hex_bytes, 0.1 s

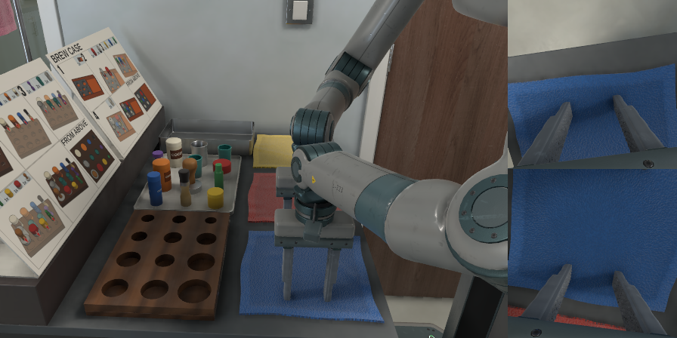R 116 552 743, 1 100 0, -100 1 3, 61. L 106 552 583, 0 100 0, -100 0 3, 62. Base. Camera 571, 1 46 89, 100 -1 0

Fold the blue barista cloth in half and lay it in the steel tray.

80080180D80080080085980080080D80080080084A800800800
